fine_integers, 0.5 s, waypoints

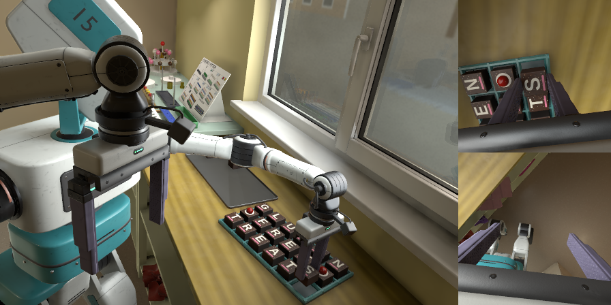R 401 -183 369, 0 0 -100, 0 -100 0, 128. L 602 265 71, 0 0 -100, -42 -91 0, 45. Base. Camera 717 -503 726, -41 81 -42, 87 49 10
40099,-18270,36913,31413,-9,2,12800,60188,26482,7097,30645,-6718,8,4546,0,0,0

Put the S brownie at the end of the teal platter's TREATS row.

40008,-18196,36913,31423,-12,-9,12800,60461,26407,6897,30658,-6731,136,4438,-6,-3,-2
